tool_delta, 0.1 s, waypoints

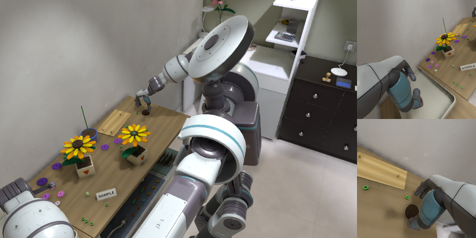R -241 1207 1570, 0 100 -1, -78 1 62, 76, tips 22 10 153, 34 106 155, 9 106 154. L -533 918 586, 0 100 0, 67 0 -74, 14, tips 24 -34 133, 26 -82 135, 9 -54 93. Base. Camera 1271, 0 64 77, 100 0 0

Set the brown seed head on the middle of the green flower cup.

R492501532500500500501t500500500i500500500m500500500 Lt499500500i500500500m500500500 B500500500
